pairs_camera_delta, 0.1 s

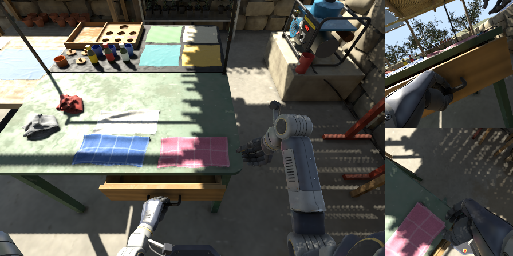R 185 88 702, -74 31 59, 67 35 66, 23, tips 15 28 124, 21 66 125, 4 66 125, -12 66 122, -27 68 109. L -104 316 774, 31 17 94, 0 98 -18, 0, tips 16 -48 121, 21 -57 124, 5 -48 124, -12 -49 120, -27 -57 109. Base. Head 0 52. Camera 1494, 0 -61 -79

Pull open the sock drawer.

R: position x=+0 y=+0 z=+0 grip=-1 thumb thumb_x=+0 thumb_y=+0 thumb_z=+0 index index_x=+0 index_y=+0 index_z=+0 middle middle_x=-1 middle_y=+0 middle_z=+0 ring ring_x=+0 ring_y=+0 ring_z=+0 little little_x=+0 little_y=+0 little_z=+0 | L: position x=+0 y=+19 z=-19 rotation rx=+0.3 ry=+0.1 rz=-0.2 thumb thumb_x=+1 thumb_y=-23 thumb_z=-13 index index_x=-1 index_y=+16 index_z=-7 middle middle_x=+1 middle_y=+7 middle_z=-4 ring ring_x=+1 ring_y=+1 ring_z=+0 little little_x=+0 little_y=+1 little_z=-1
